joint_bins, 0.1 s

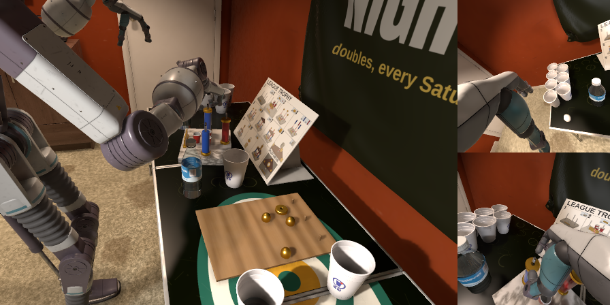R joints 43 8 -64 91 18 -61 58, 589 275 151, -8 34 -94, 96 30 2, 29, tips 24 24 133, 25 92 135, 9 55 93. L joints -20 33 53 139 41 -94 22, 314 581 374, 2 2 -100, -87 -50 -3, 119, tips 21 14 152, 30 -130 154, 6 -130 154. Torso joints 566. Base. Camera 333 -846 624, 26 81 -52, 96 -28 5

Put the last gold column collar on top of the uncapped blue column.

128 134 131 135 130 125 129 62 128 128 128 128 128 128 128 128 128 128 128 128 128 128 128 128 255 128 128 128 128 128 128 128 128 128 128 128 128 128
